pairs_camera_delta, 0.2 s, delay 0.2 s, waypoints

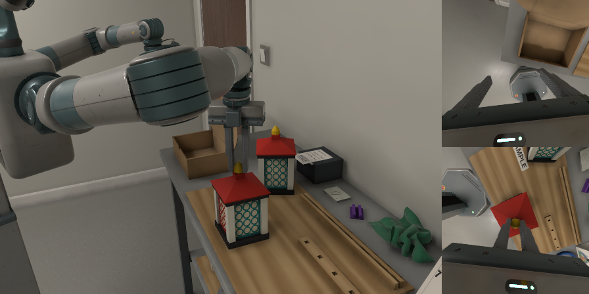R 44 49 933, 5 91 40, 97 5 -24, 24. L -233 -182 1423, 5 91 40, 64 28 -72, 128. Base. Camera 633, -5 -91 -40

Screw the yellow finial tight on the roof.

R: position x=-1 y=+1 z=+1 rotation rx=+1.2 ry=+19.9 rz=+8.9 grip=-10 | L: position x=+0 y=+0 z=+0 rotation rx=+0.0 ry=+0.0 rz=-0.1 | base forward=+0 left=-1 turn_left=+0.0
